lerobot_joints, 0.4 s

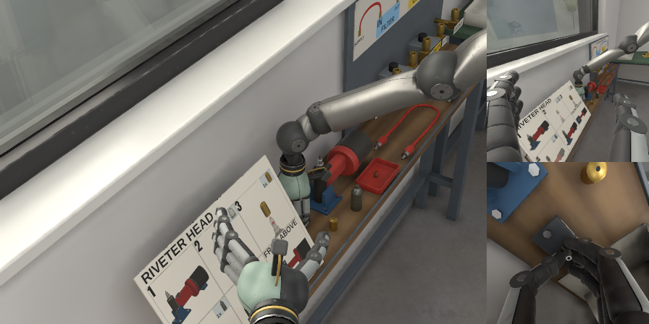R joints 43 0 -15 24 -34 -60 -91, 630 -129 40, 1 10 -99, -68 73 7, 7, tips 0 -12 145, 23 5 146, 0 12 148, -23 7 146. L joints -19 57 29 105 -60 47 116, 465 334 484, 41 -91 -7, -90 -39 -21, 126, tips 0 76 145, 23 -74 147, 0 -74 147, -23 -74 147. Torso joints 924. Base. Camera 190 906 1127, 37 -69 -62, -91 -42 -8
{"right_j1.pos": 43.2, "right_j2.pos": -0.1, "right_j3.pos": -15.5, "right_j4.pos": 23.9, "right_j5.pos": -33.5, "right_j6.pos": -59.9, "right_j7.pos": -91.2, "right_grip.pos": 6, "right_thumb_x.pos": 0.0, "right_thumb_y.pos": -12.4, "right_thumb_z.pos": 145.4, "right_index_x.pos": 23.0, "right_index_y.pos": 5.2, "right_index_z.pos": 146.1, "right_middle_x.pos": 0.0, "right_middle_y.pos": 12.3, "right_middle_z.pos": 147.8, "right_ring_x.pos": -23.0, "right_ring_y.pos": 6.6, "right_ring_z.pos": 145.8, "left_j1.pos": -19.2, "left_j2.pos": 56.7, "left_j3.pos": 29.1, "left_j4.pos": 104.7, "left_j5.pos": -59.7, "left_j6.pos": 47.4, "left_j7.pos": 116.2, "left_grip.pos": 100, "left_thumb_x.pos": 0.0, "left_thumb_y.pos": 75.7, "left_thumb_z.pos": 144.9, "left_index_x.pos": 23.0, "left_index_y.pos": -74.1, "left_index_z.pos": 146.5, "left_middle_x.pos": 0.0, "left_middle_y.pos": -74.1, "left_middle_z.pos": 146.5, "left_ring_x.pos": -23.0, "left_ring_y.pos": -74.1, "left_ring_z.pos": 146.5, "t1.pos": 924.1, "forward.pos": 0.0, "left.pos": 0.0, "turn_left.pos": 0.0}

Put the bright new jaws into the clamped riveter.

{"right_j1.pos": 38.2, "right_j2.pos": 1.2, "right_j3.pos": -11.6, "right_j4.pos": 37.2, "right_j5.pos": -39.1, "right_j6.pos": -68.1, "right_j7.pos": -83.7, "right_grip.pos": 0, "right_thumb_x.pos": 0.0, "right_thumb_y.pos": -9.1, "right_thumb_z.pos": 144.2, "right_index_x.pos": 23.0, "right_index_y.pos": 5.1, "right_index_z.pos": 146.1, "right_middle_x.pos": 0.0, "right_middle_y.pos": 6.5, "right_middle_z.pos": 145.6, "right_ring_x.pos": -23.0, "right_ring_y.pos": 7.1, "right_ring_z.pos": 145.8, "left_j1.pos": -19.3, "left_j2.pos": 56.7, "left_j3.pos": 29.1, "left_j4.pos": 104.7, "left_j5.pos": -59.7, "left_j6.pos": 47.4, "left_j7.pos": 116.2, "left_grip.pos": 100, "left_thumb_x.pos": 0.0, "left_thumb_y.pos": 75.8, "left_thumb_z.pos": 144.9, "left_index_x.pos": 23.0, "left_index_y.pos": -74.1, "left_index_z.pos": 146.5, "left_middle_x.pos": 0.0, "left_middle_y.pos": -74.1, "left_middle_z.pos": 146.5, "left_ring_x.pos": -23.0, "left_ring_y.pos": -74.1, "left_ring_z.pos": 146.5, "t1.pos": 924.3, "forward.pos": 0.0, "left.pos": 0.2, "turn_left.pos": 0.0}
